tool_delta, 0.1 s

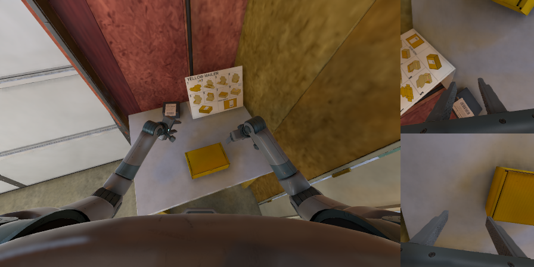R 206 761 443, -10 95 29, -95 -1 -30, 90. L -146 763 538, 28 75 59, -45 65 -61, 52. Base. Head 0 57. Camera 893, 0 84 54, 100 0 0

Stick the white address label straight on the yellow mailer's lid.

R499499500500500500500 L465492511515495483500 B500500500
